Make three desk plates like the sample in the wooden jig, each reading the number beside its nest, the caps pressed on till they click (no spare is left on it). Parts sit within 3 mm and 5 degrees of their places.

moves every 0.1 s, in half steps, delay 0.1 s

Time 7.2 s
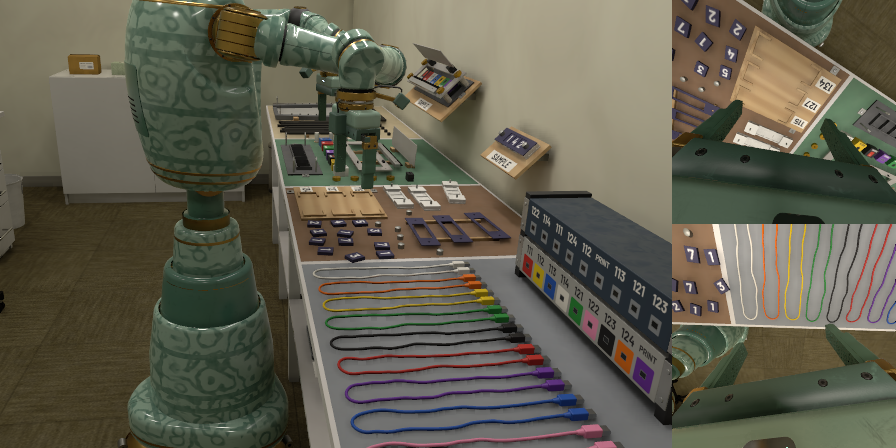C520 R510578524500600500539500408110e529532594 L500580671500600501460500592110e474516738

hold
B500500497
B501501489
R498500499 B501502477
B502504465
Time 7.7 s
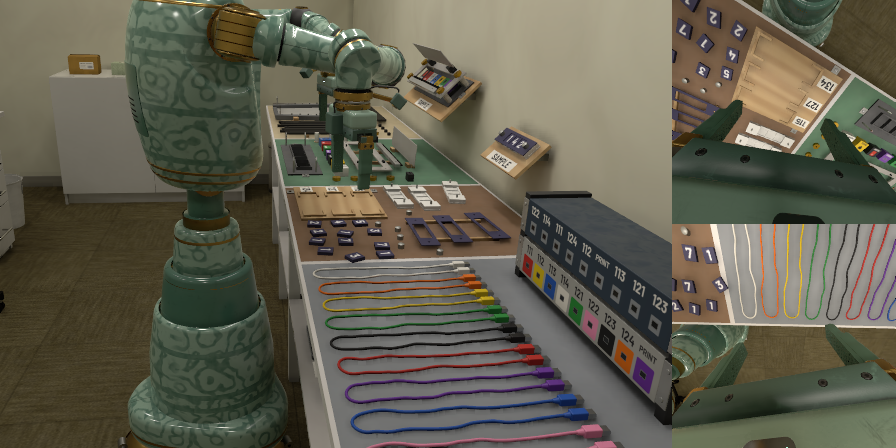C520 R508577522500600500537500407110e528532592 L500580670500600501462500592110e475516737

L498498499 B503505455
B503505446
B503505437
B504506431
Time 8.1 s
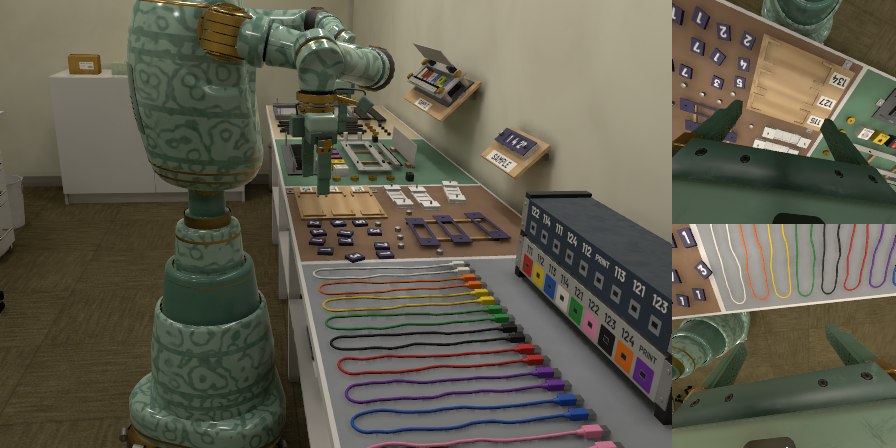C520 R490578513499600500523500403110e521533581 L504580660500600500476500597110e487516731

B505507426
B505508422
B505508420
B505507421
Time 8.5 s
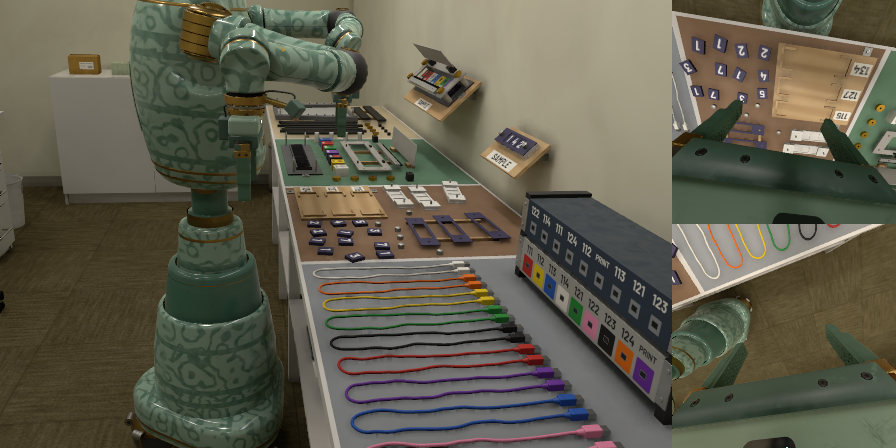C520 R460578503499600500501500400110e506532563 L507580643500600501498499600110e506516717

L498500499 B505507423
B504507427
B504506432
B504505438
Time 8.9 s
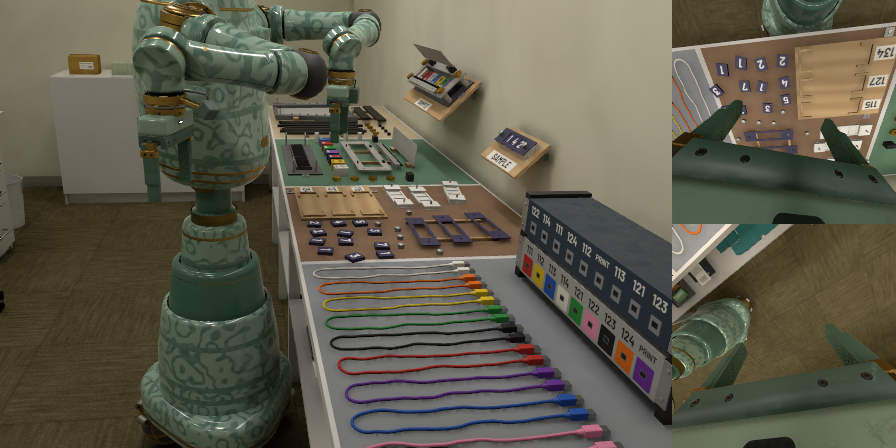C520 R429578501500600500479500402110e487532548 L505580627500600501520499598110e521516698

B503505447
B502504457
B502503467
B501502478
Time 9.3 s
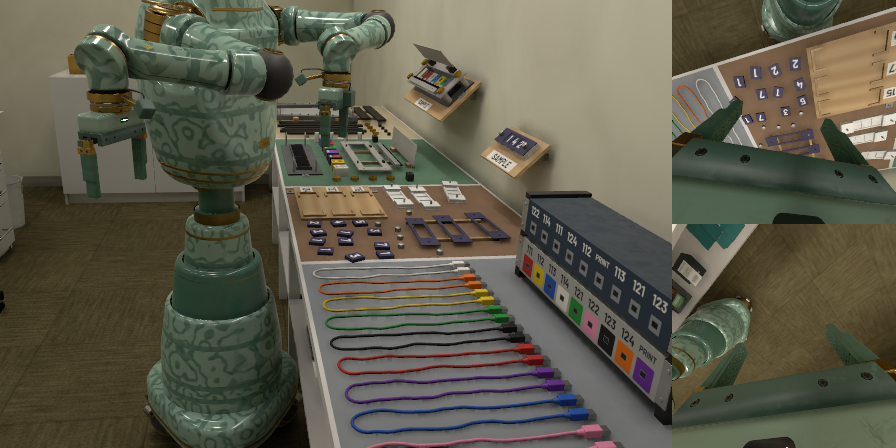C520 R408578503500600500464500407110e471532540 L502580616501600500535499594110e530516683

B500501490
hold
hold
hold
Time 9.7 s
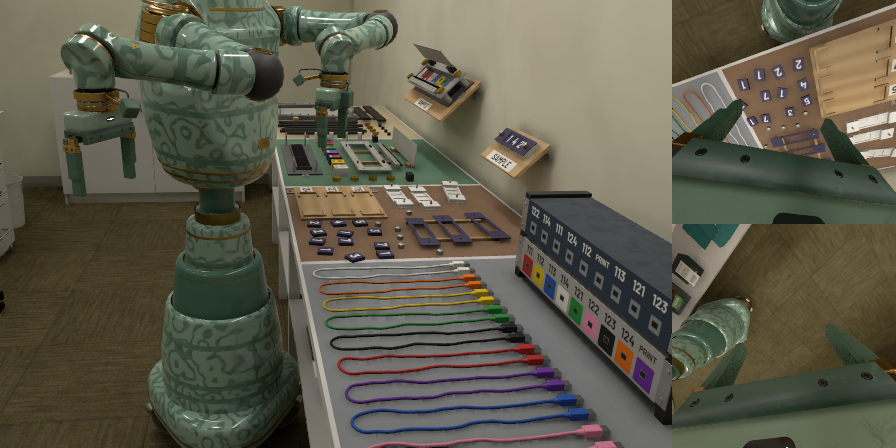C520 R404578504500600500462500408110e467532539 L502580614501600500537499593110e531516679

hold
hold
R500506500e501506498 L500506500e501490498
R500520500e503520497 L500520500e500484494
R500534500e504536495 L500536500e502490490
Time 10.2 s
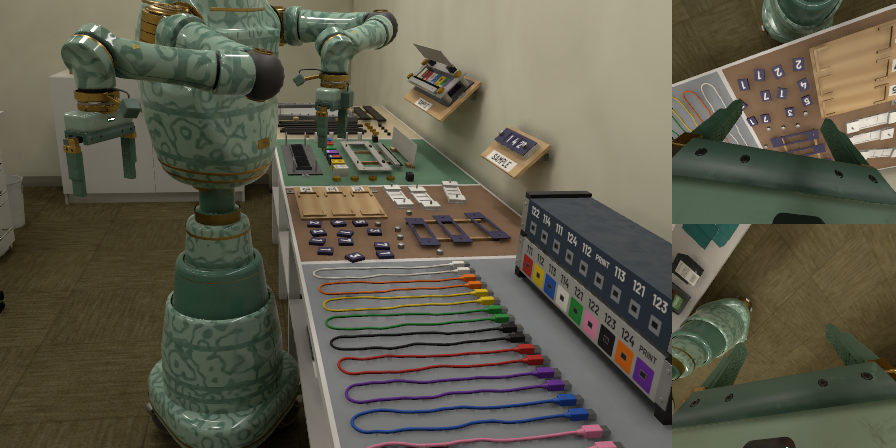C520 R404578504499600500462500408110e467533539 L502581614501600500537500593110e531515679

R500546500e504546495 L500548500e502500488
R500548500e505546493 L500548500e502510488
R500544500e505544493 L499542502e504514491
R499538502e505540491 L499538502e504516491
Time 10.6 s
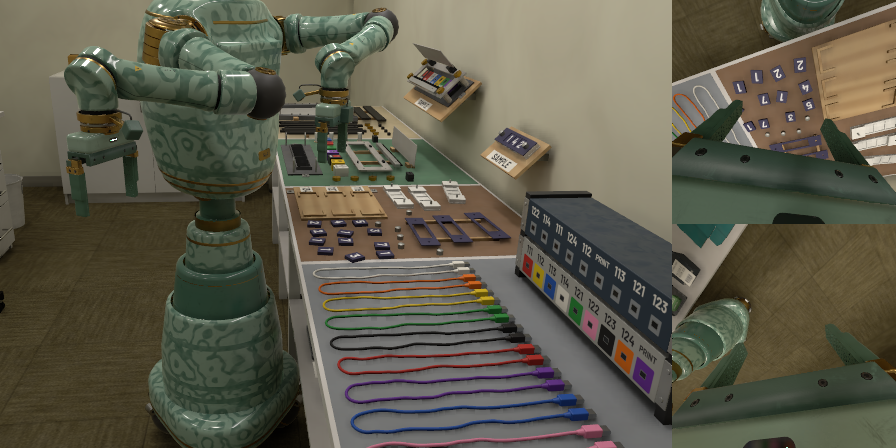C520 R404587503499600500462500408110e468542538 L502590614501600500537499593110e531516677

R499538502e505538491 L500538500e504518491
R500536500e506536490 L500536500e504518491
R498538499e506538490 L499538502e504516491
R497538501e506536490 L497538501e502512488
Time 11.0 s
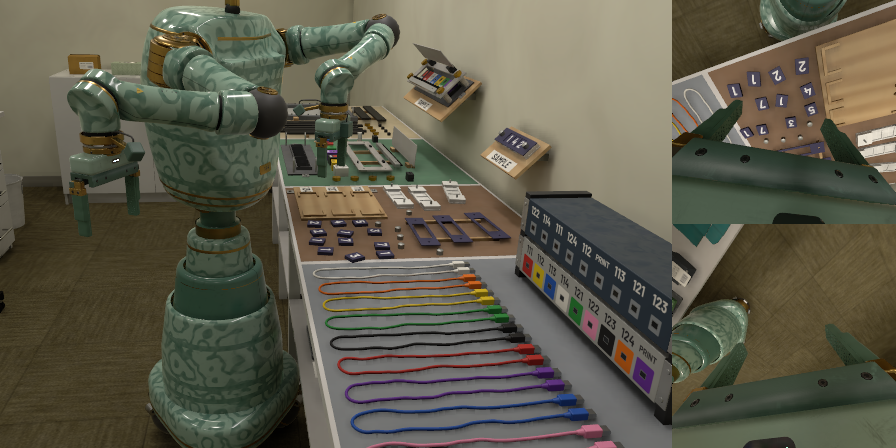C520 R404596503499600500462500408110e469551536 L502599614501600500537500593110e532519675

R497530501e507528488 L498528499e498504489
Re506514490 Le497494492
L499500502
hold
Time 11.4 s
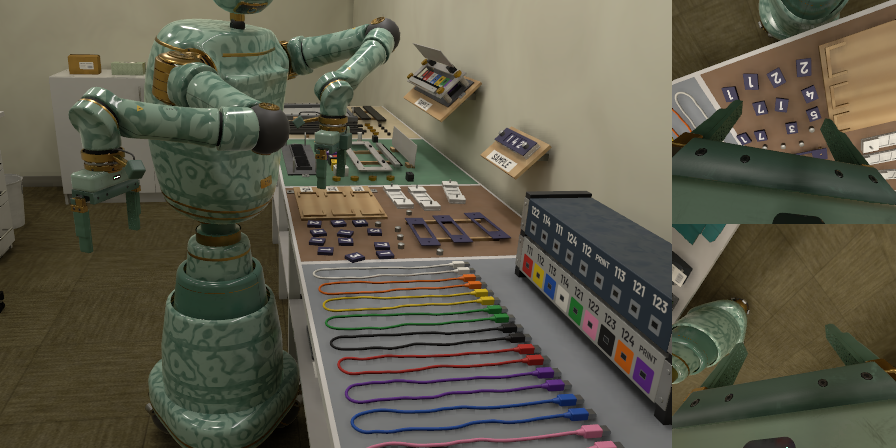C520 R404602503499600500462500408110e470556533 L502605614500600500537500593110e532520672

hold
hold
L515508517500506500460
L532512538500514500460
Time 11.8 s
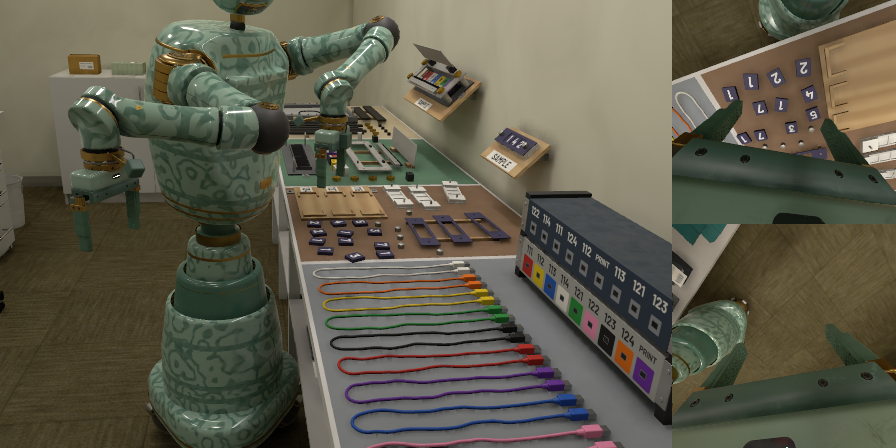C520 R404602504499600500462500408110e470556533 L502605614501600500537500593110e532520672

L549518555500522500460
L560522566500526500484
L566524573500530500500
L570526579500532500500
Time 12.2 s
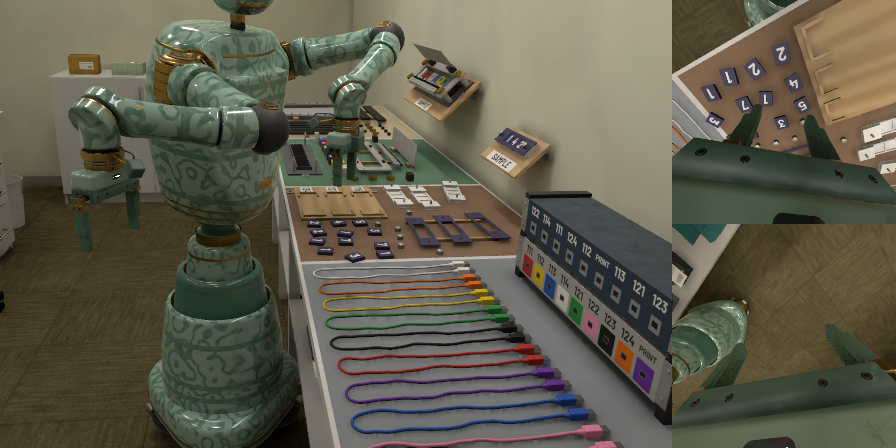C520 R404602504499600500462500408110e470556533 L511608624500600500551500586059e537524685

L572526579500532500500
L574526580501532498500
L572526579501532498500
L572526579501532498500
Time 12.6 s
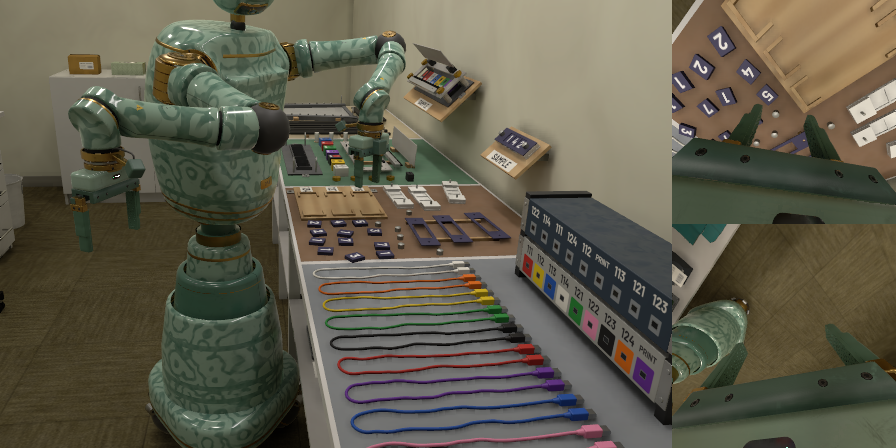C520 R404602504499600500462500408110e470556533 L527614641500600500570500572059e540531707

L574526580501532498500
L572526579500532500500
L573526577500532500500
L573526577501532498500
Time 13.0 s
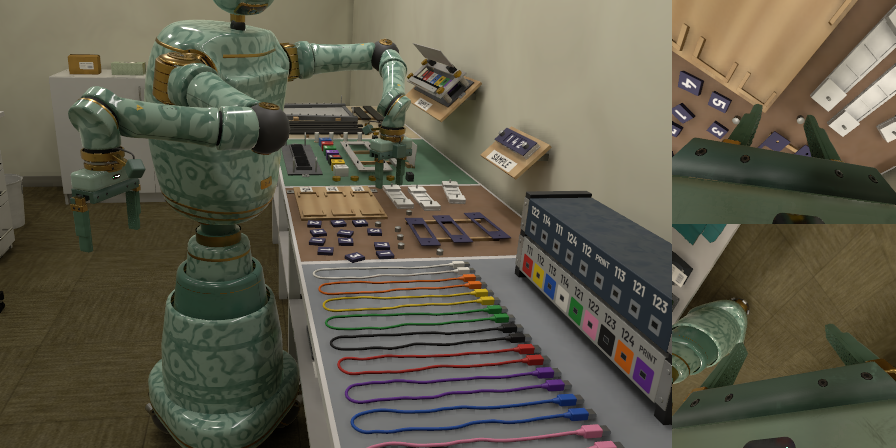C520 R404602504500600500462500408110e470556533 L543620658500600500585500553059e537538726

L574526580501532498500
L572526579501532498500
L570522574501530498500
L562518567501528498500
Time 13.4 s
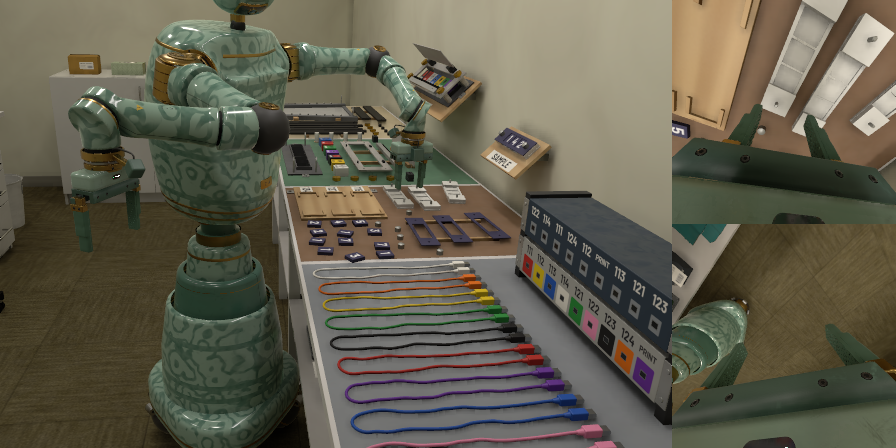C520 R404602504499600500462500408110e470556533 L559626675500600500595500532059e533544737

L548514553501522498500
L533514536501516498500
L518510520
hold
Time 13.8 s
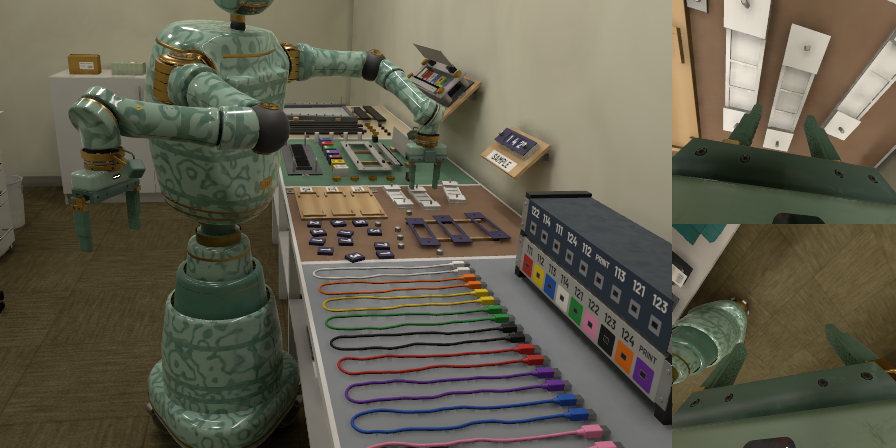C520 R404602504499600500462500408110e470556533 L570629687500600500599500516059e530547741

hold
hold
hold
hold
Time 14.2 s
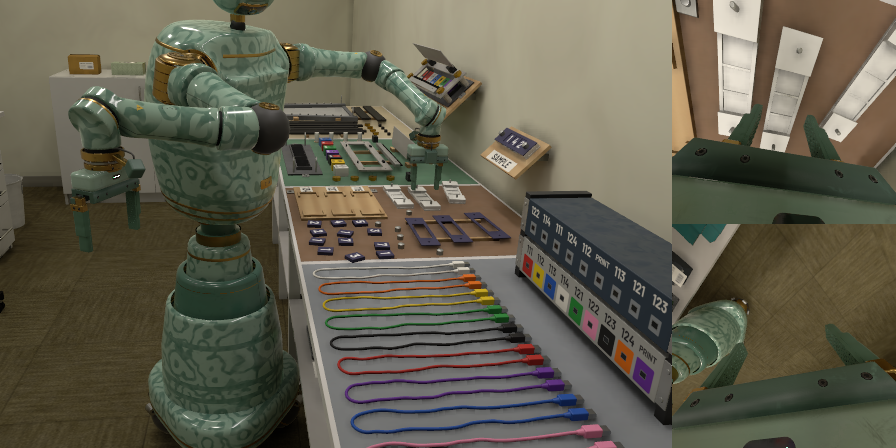C520 R404602504499600500462500408110e470556533 L571630688500600501599499515059e530547741

hold
L499498497
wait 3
L497514501500502500500
L497528503
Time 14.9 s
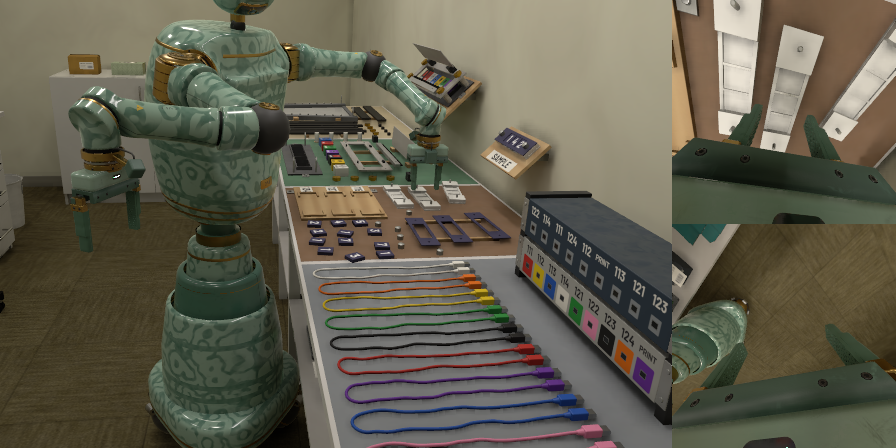C520 R404602504499600500462500408110e470556533 L571630687500600501599499515059e530547741

L499534504
L499530504
L499522502e505504493
L499512502
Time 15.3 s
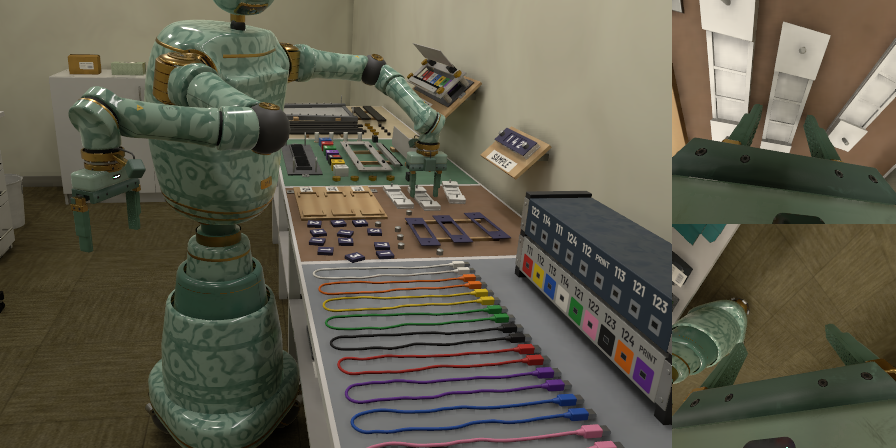C520 R404602504499600500462500408110e470556533 L570636688500600501599500514059e531550740

hold
hold
L498500499502502501480
hold
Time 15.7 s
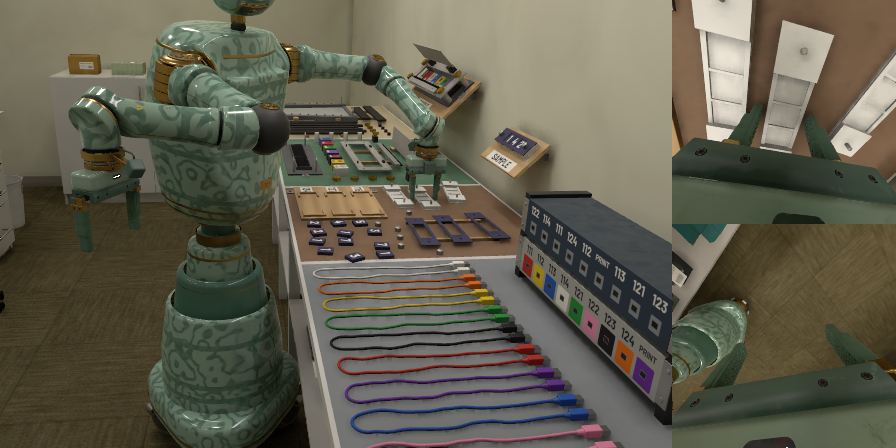C520 R404602504499600500462500408110e470556533 L570638688500600501599499514059e531550739

L500500500500500500500
hold
hold
hold
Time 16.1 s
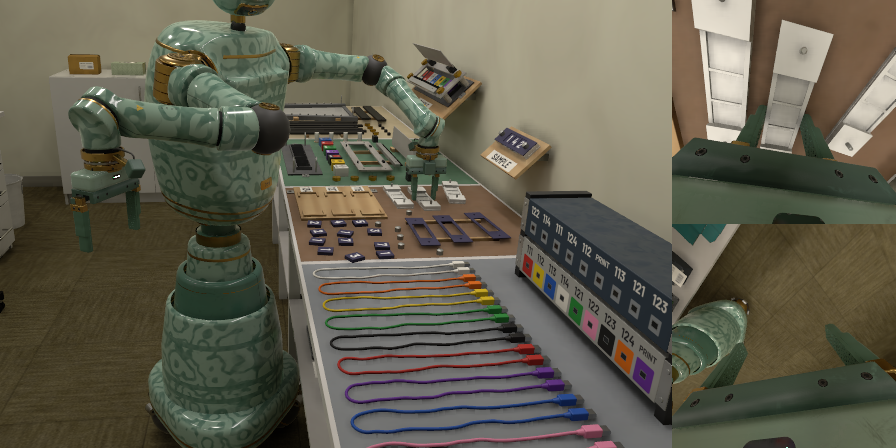C520 R404602504499600500462500408110e470556533 L570638688500600501599500514048e531550739

hold
hold
hold
L499500502
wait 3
L497476501
L494452500
L471438487
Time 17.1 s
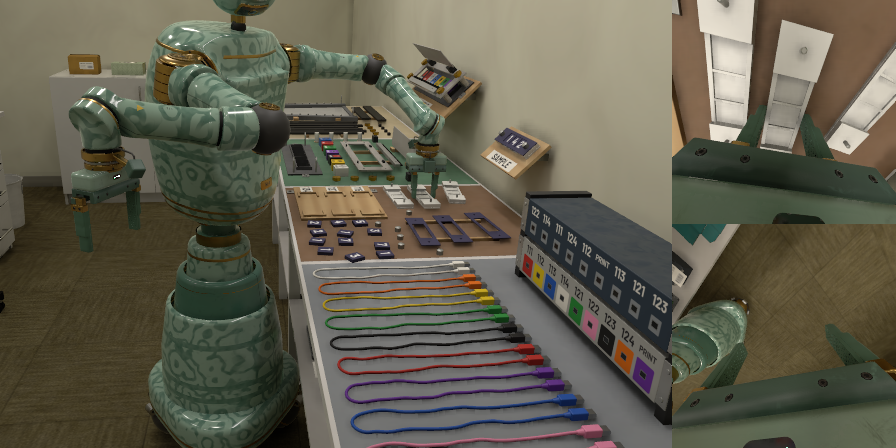C520 R404602504499600500462500408110e470556533 L570635688500600501599500514048e531549740

L443442476501500503500
L419462466
L402482460500500504500
L394494457500500504500
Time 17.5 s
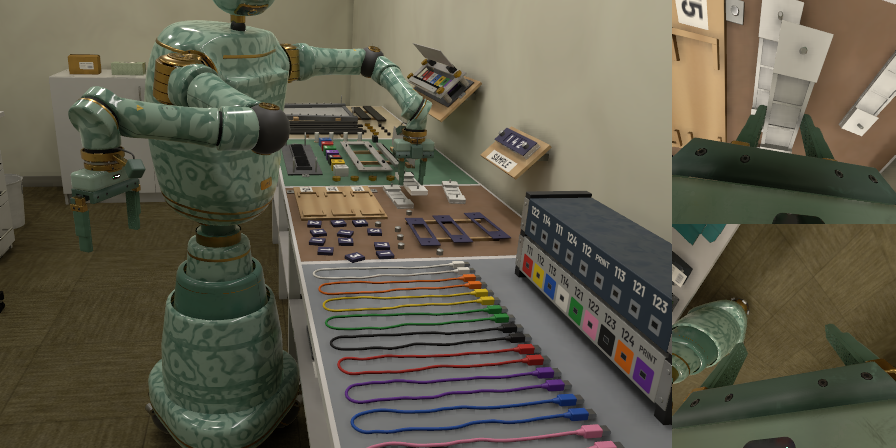C520 R404602504499600500462500408110e470556533 L557625683500600501599500514048e529544743

L394500459500500504500
L402502460500500504500
L411502464500500504500e517496468
L427502472500500504500
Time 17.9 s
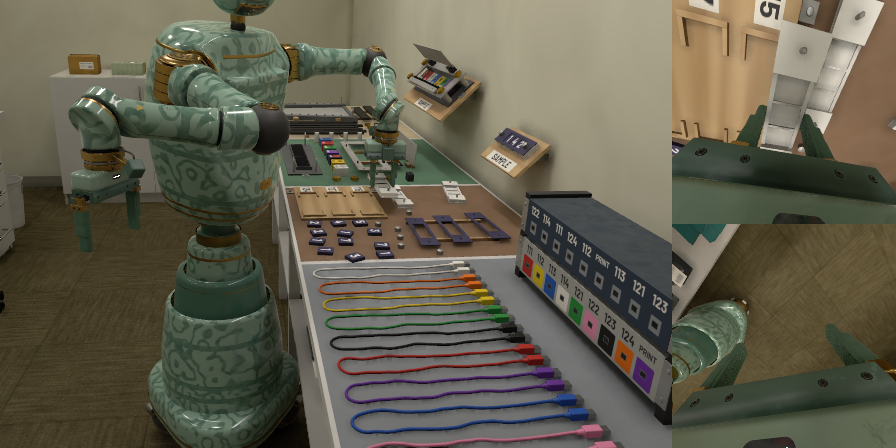C520 R404602504499600500462500408110e470556533 L536625674498600502599502514048e530544741

L448500480
L471500491
L491500496
hold
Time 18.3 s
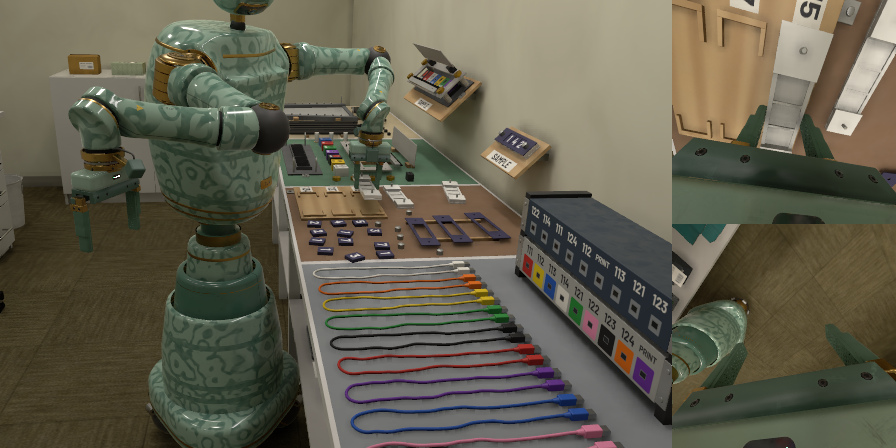C520 R404602504499600500462500408110e470556533 L527625671496600502599503514048e533543737

hold
hold
L500516500
L500534500
L500538500
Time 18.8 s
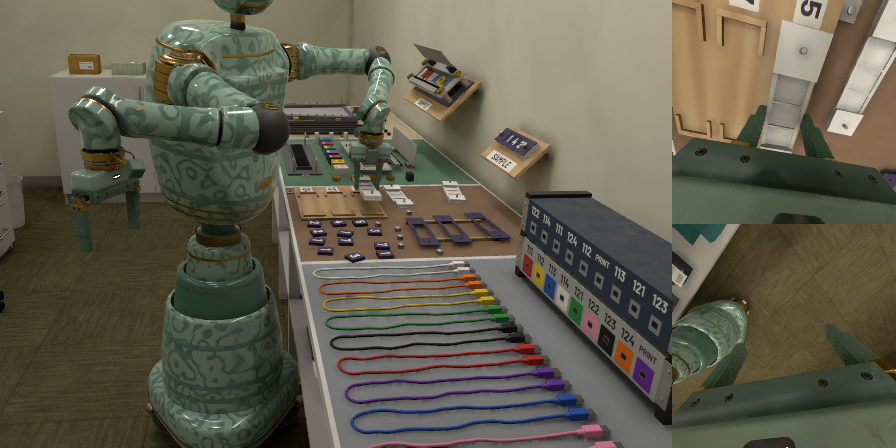C520 R404602504499600500462500408110e470556533 L527627671496600502599503514048e533544736

L500530500
L500520500
L500512500
L501506498
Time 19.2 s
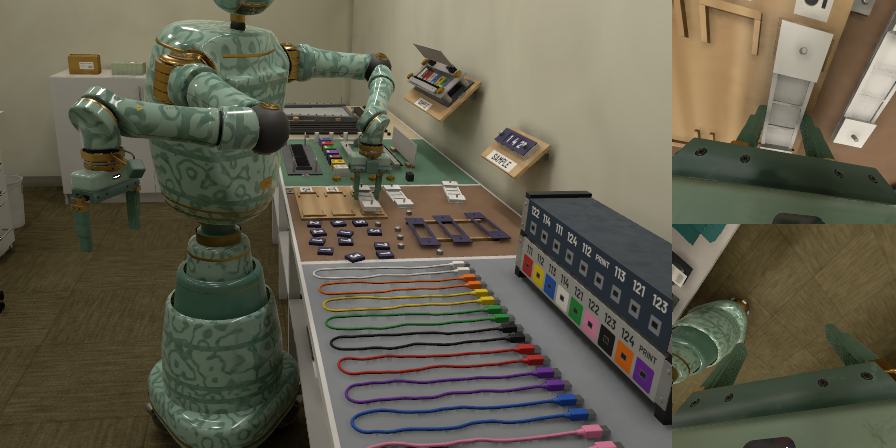C520 R404602504499600500462500408110e470556533 L527634670496600502599504514048e533548735

L501502496
L501502498501502498500
L500504500500500494500
L497506501498500493500
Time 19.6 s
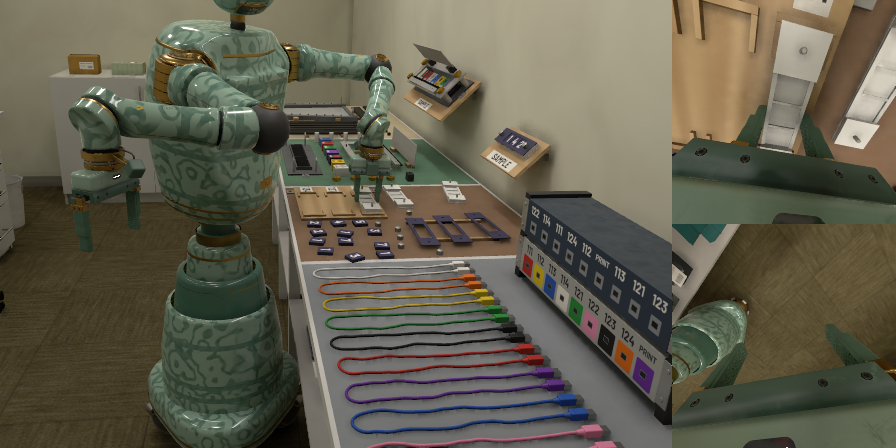C520 R404602504499600500462500408110e470556533 L527635670497600502599503514048e534549734

L497504501
L499502502501500498500
hold
hold
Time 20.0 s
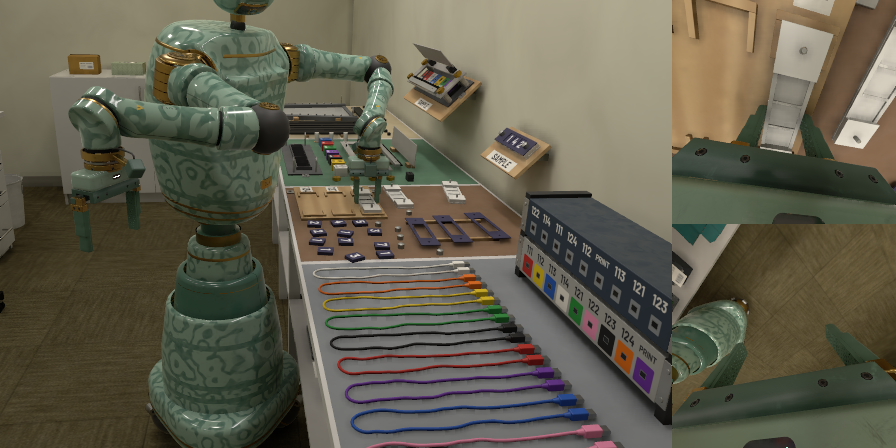C520 R404602504499600500462500408110e470556533 L527636670501600501599499514048e533550734

L497500501500500500510
L497500501500500500507
hold
L500500500
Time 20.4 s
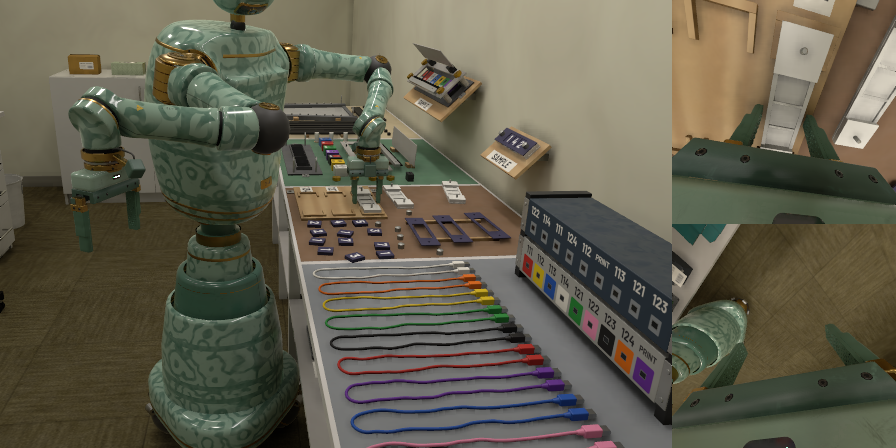C520 R404602504499600500462500408110e470556533 L527636670501600501599499514055e533550735

hold
hold
L500476500
L503454503500500500504
L528450515500502500500
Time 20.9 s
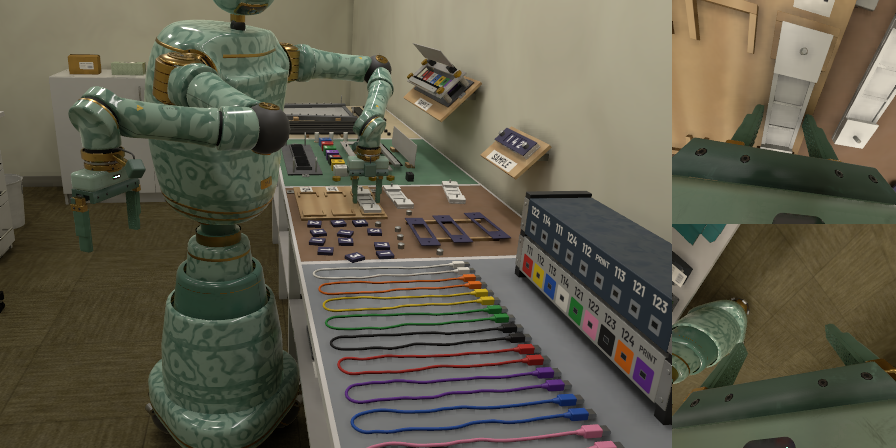C520 R404602504499600500462500408110e470556533 L527634670501600501599499514055e533549735

L555460530500504500500
L578474543500506500500
L589488547500506500500
L593496549500506500500
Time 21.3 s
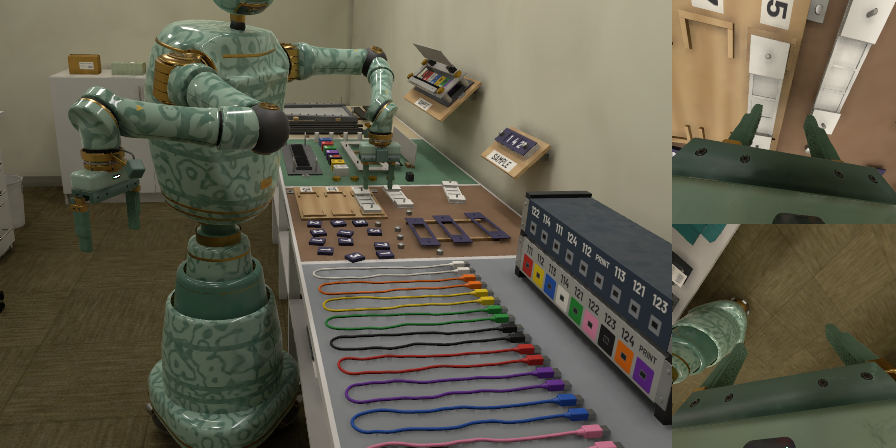C520 R404602504499600500462500408110e470556533 L537626676501600501599499511059e530544742

L590500550500508500500
L590500550501508498500
L593500549501508498500
L593500549501506498500
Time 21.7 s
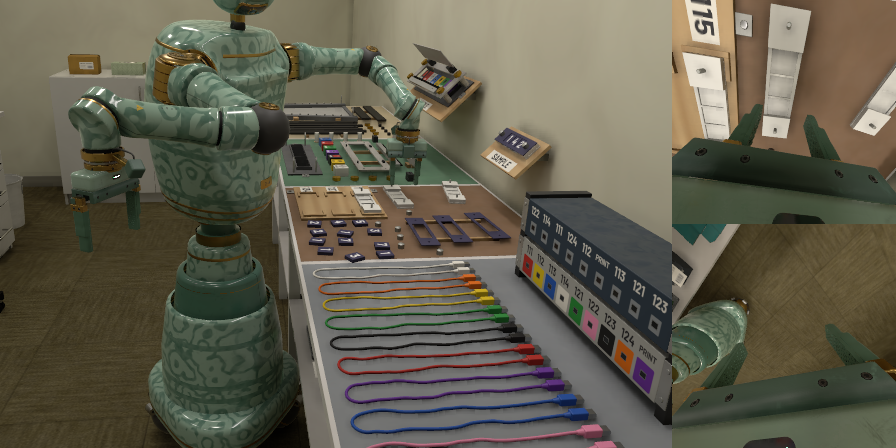C520 R404602504499600500462500408110e470556533 L557626686500600501600500506059e527544746

L592500550501506498500
L590502550501508498500
L591502548501508498500e516504474
L586508544501506498500e522508466
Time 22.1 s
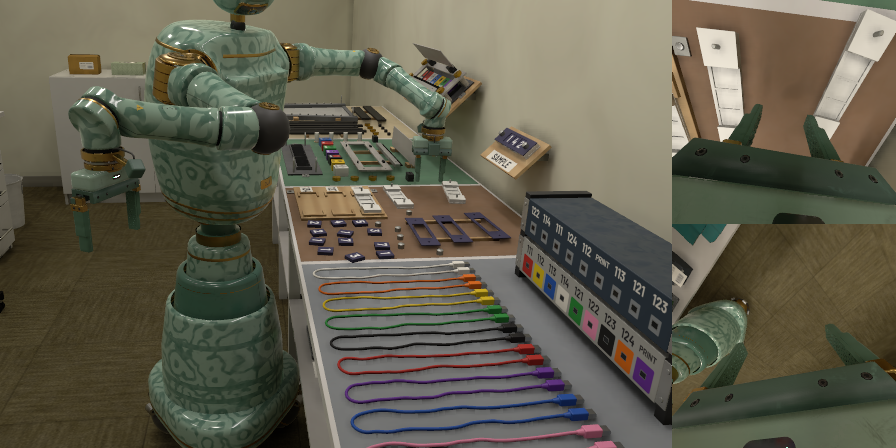C520 R404602504499600500462500408110e470556533 L577626697500600501600500501059e529546744

L577512538501506498500
L559516531501506498500
L541514522
L522510510
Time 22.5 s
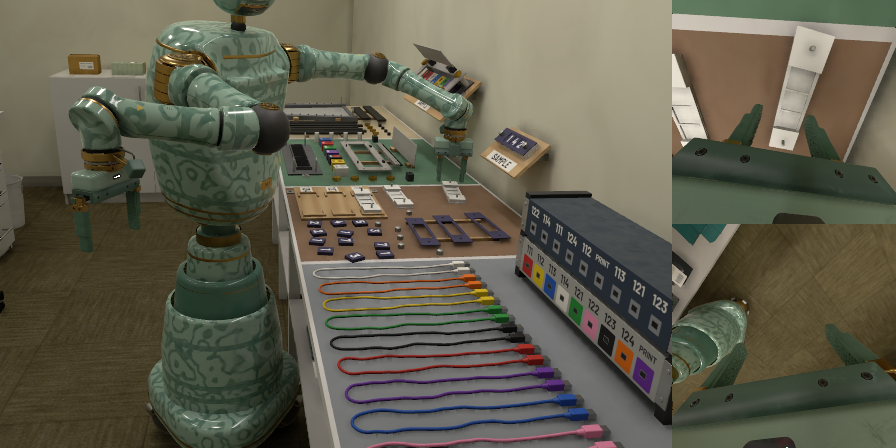C520 R404602504499600500462500408110e470556533 L593628705499600501600501496059e533549736

L506504502
hold
hold
hold
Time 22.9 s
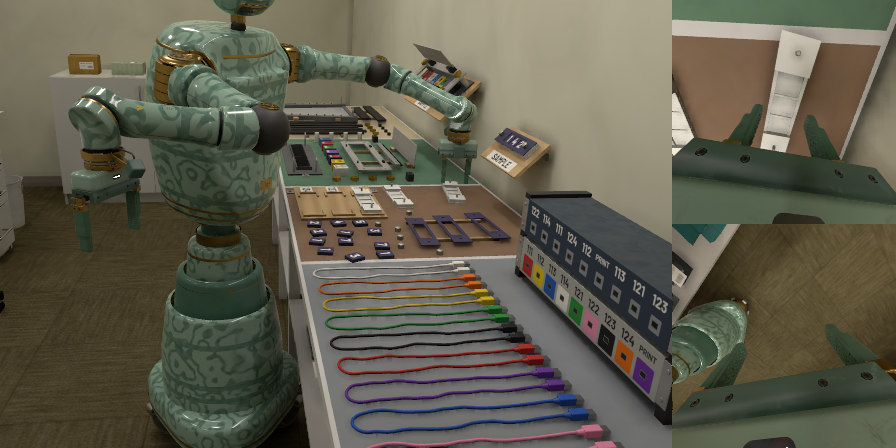C520 R404602504499600500462500408110e470556533 L596630706500600501600500496059e534550734

L500516500
L498530499
L498536499
L499532502
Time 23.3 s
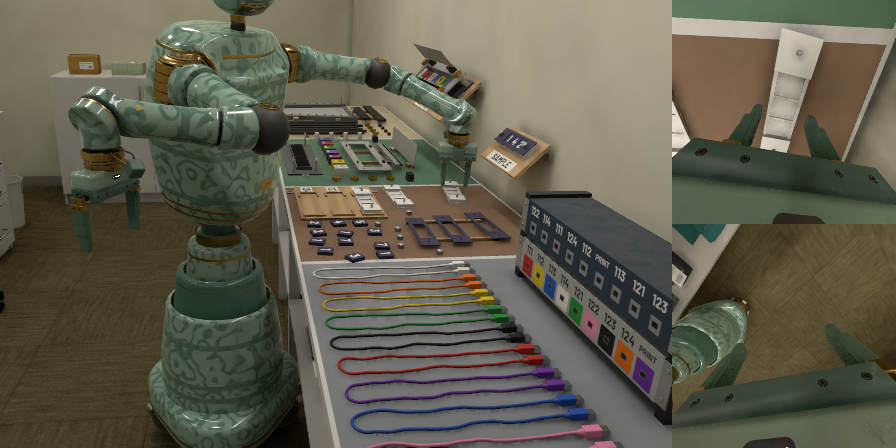C520 R404602504499600500462500408110e470556533 L596633706500600501600500496059e534552733

L498522499
L498512499
hold
hold
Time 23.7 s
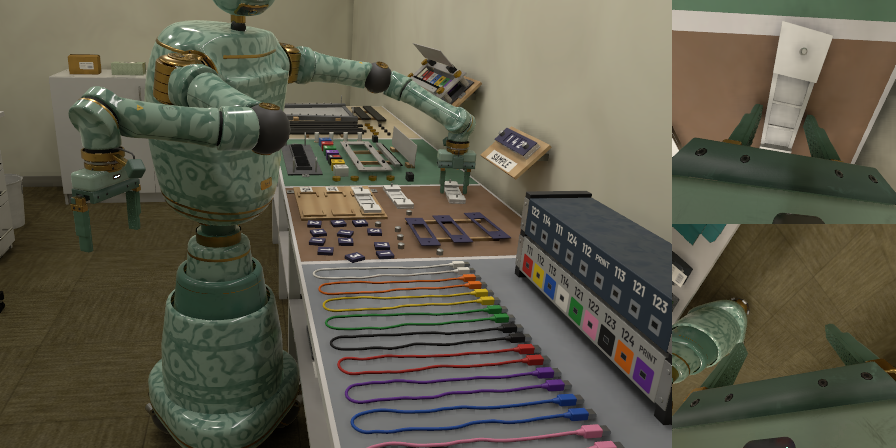C520 R404602504499600500462500408110e470556533 L596638706500600501600500496059e534555732

L500500500500500500480
hold
hold
hold
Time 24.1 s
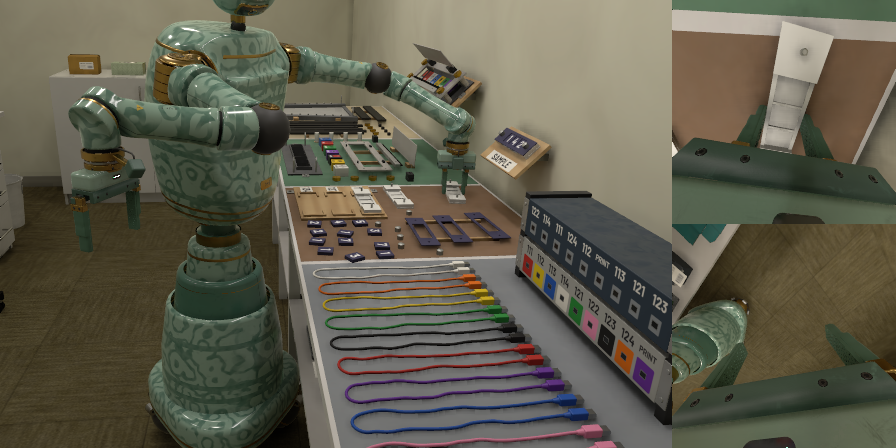C520 R404602504499600500462500408110e470556533 L596638706500600501600500496047e534555732

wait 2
L499474502
L494450500500502500500
L468438488499506502500
L440444479501512503500e478458547
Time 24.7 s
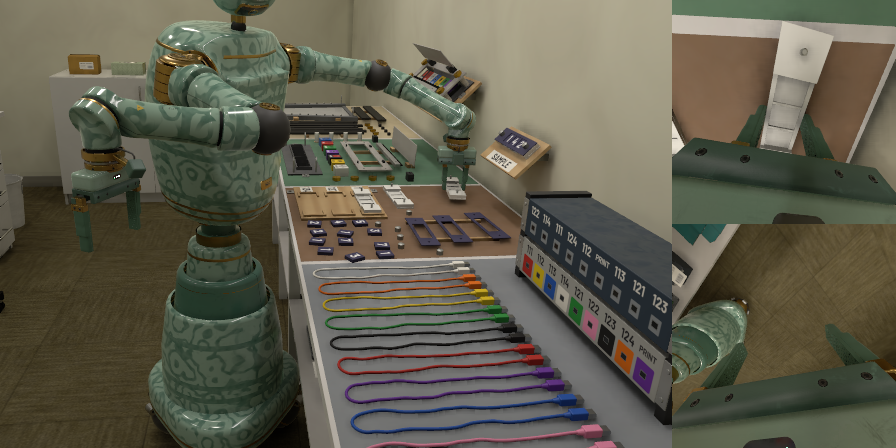C520 R404602504499600500462500408110e470556533 L596635706500600501600500496048e534552734

L413462469501518503500e475464548
L399482463500522504500
L391494460500524504500
L391498460500524504500
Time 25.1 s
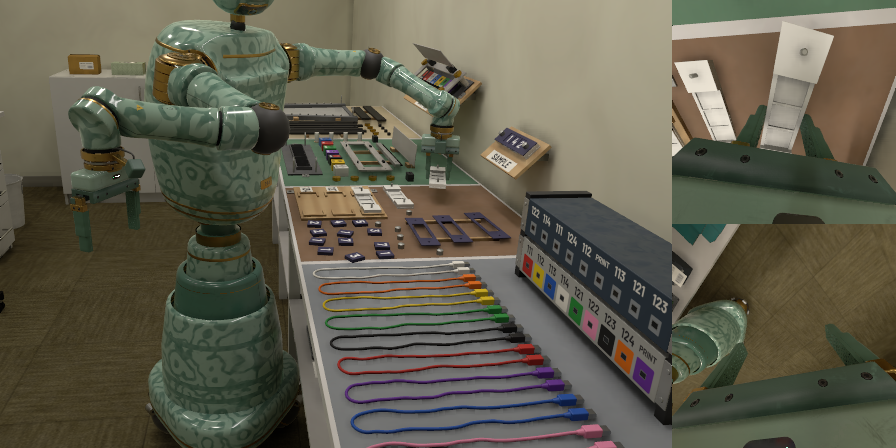C520 R404602504499600500462500408110e470556533 L579625700500600502599501483048e528545744

L399494463500522504500
L408488467500520504500
L426486474501516503500
L448490480501512503500
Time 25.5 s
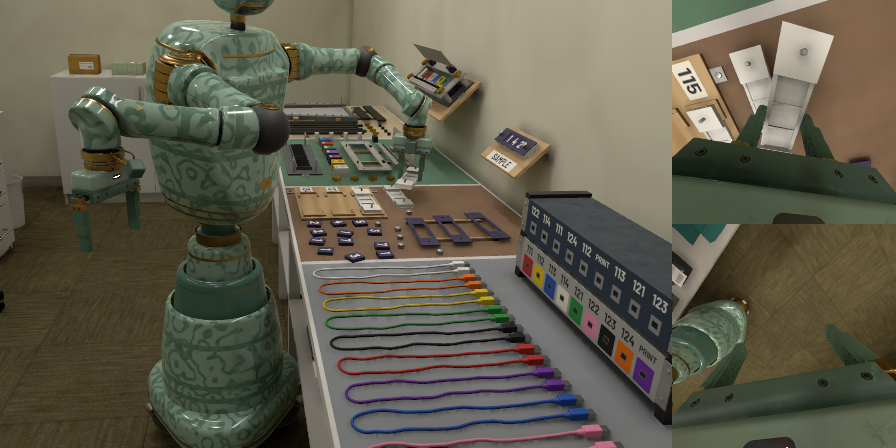C520 R404602504499600500462500408110e470556533 L558624693498600503595503467048e524544750

L472494489
hold
hold
hold
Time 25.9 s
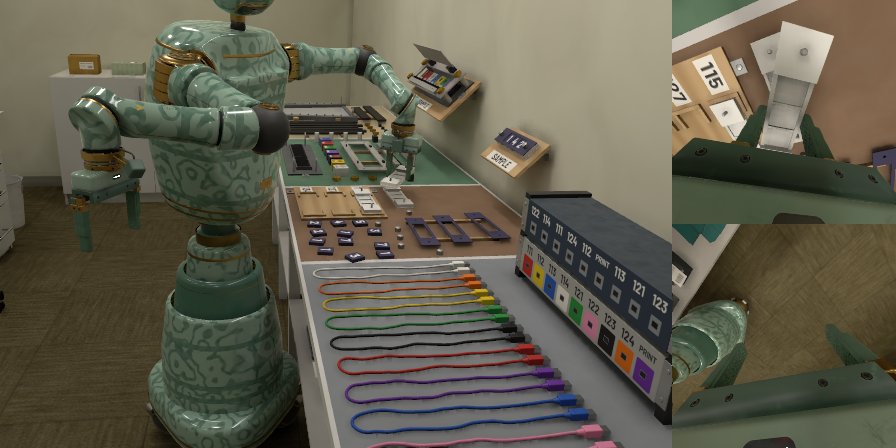C520 R404602504499600500462500408110e470556533 L551622690497600504593504462048e524544750

B500498502
B500492507
B501484514
B501476522
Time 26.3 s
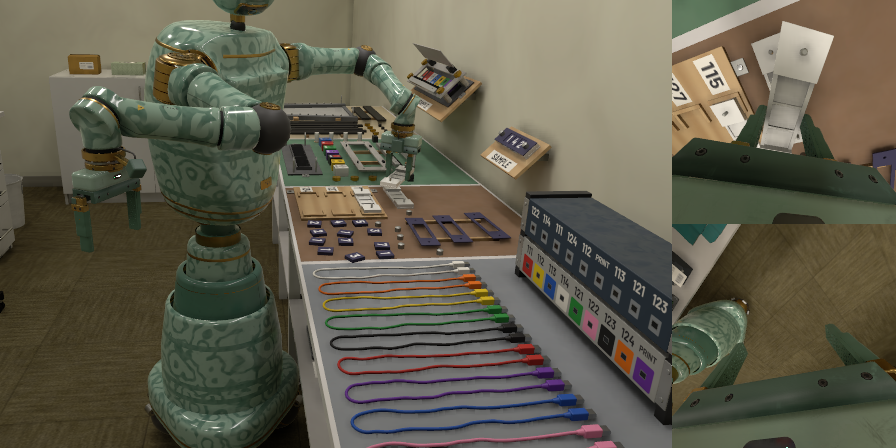C520 R405602503499600500462500407110e470556532 L550623690497600503593504463048e523544750

B501468529
B502460536
B503454541
B503449546
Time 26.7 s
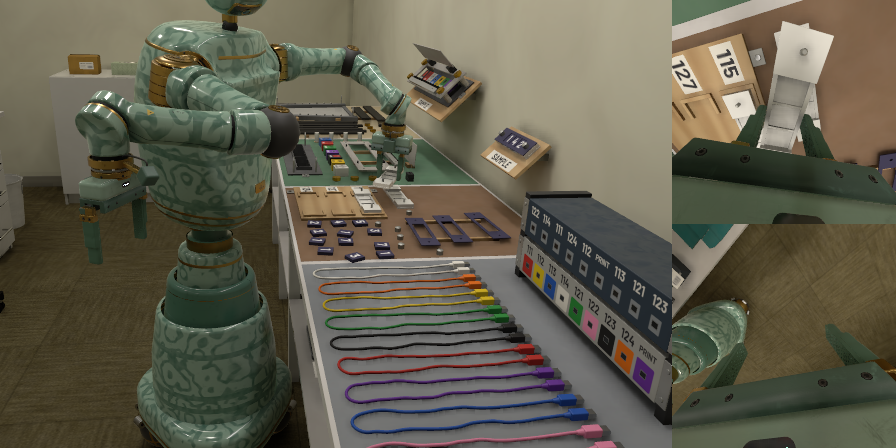C520 R413602489499600500470500405110e476556524 L542623688497600503596504471048e510544745

B504445549
B504443552
B504441553
B504441553
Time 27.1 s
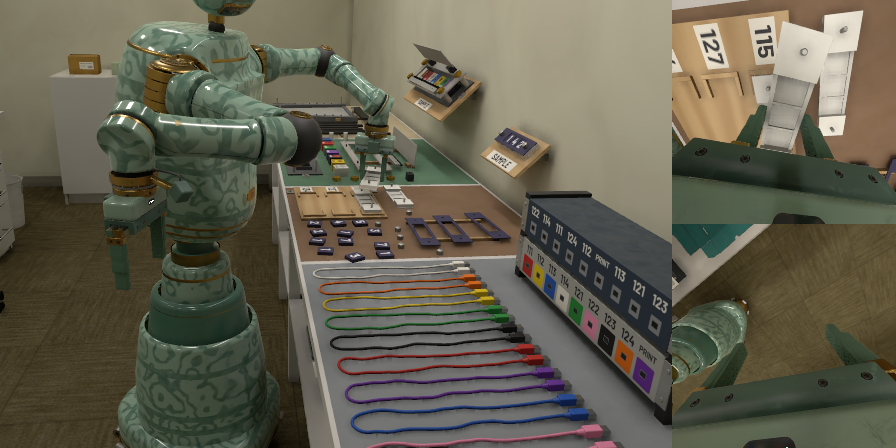C520 R430602467499600500484500401110e487556511 L529622682497600503599504485048e489544735

B504442552
B504445550
B503448547
B503453542
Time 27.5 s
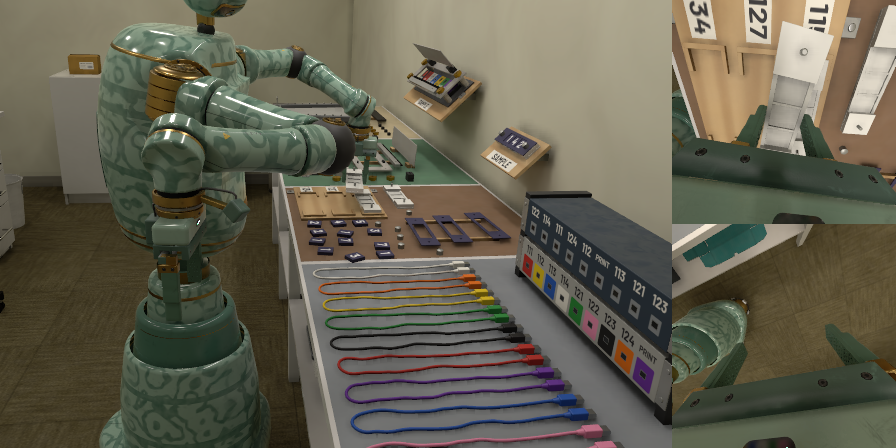C520 R452602446499600500500500400110e501556499 L516622675496600502600504501048e468544720

B502459537
B502466531
B501473524
B501482516
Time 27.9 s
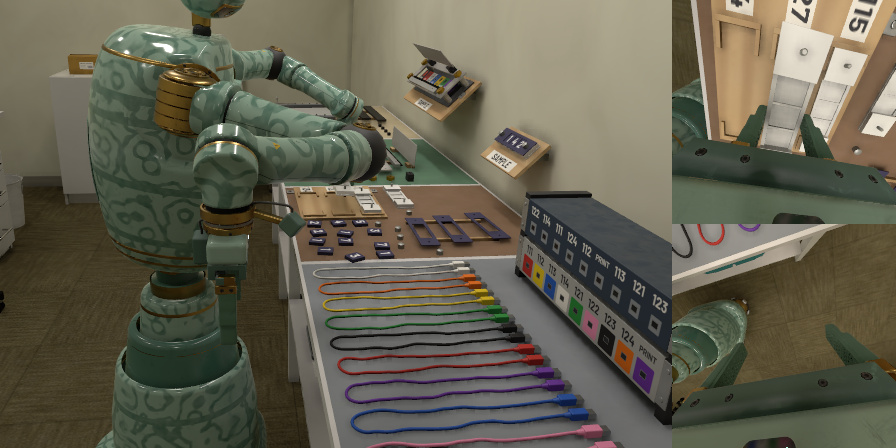C520 R470602434499600500511500401110e513556492 L507622668496600502599504512048e454544708

B500490509
hold
hold
hold
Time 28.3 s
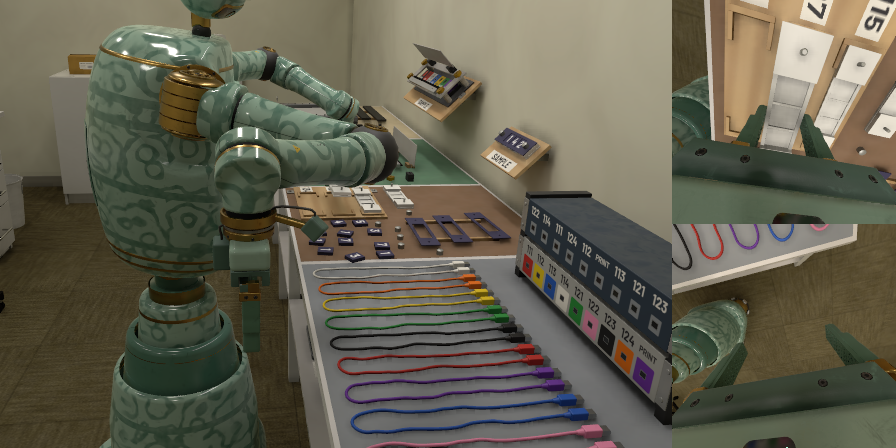C520 R475602430499600500515500401110e516556490 L505623666496600502599504516048e451544704

hold
hold
L508510507
L517520513501502498500
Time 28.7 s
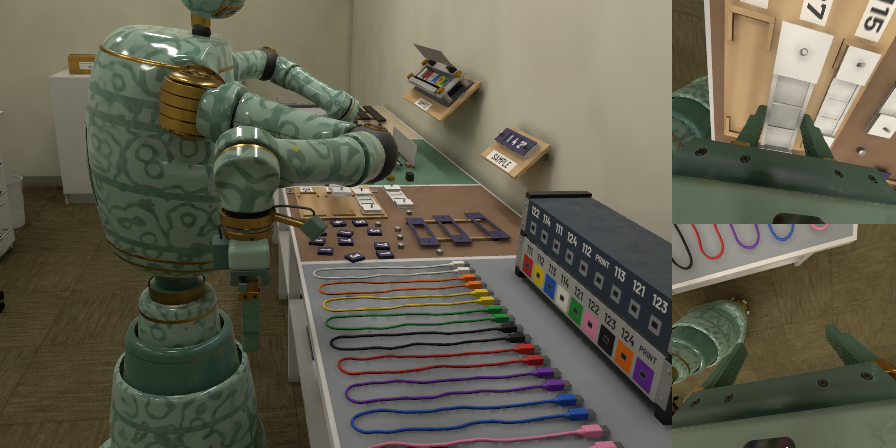C520 R475602431499600500514500401110e516556490 L505623666496600502599504515048e451544704

L513514509
hold
L500498500
hold
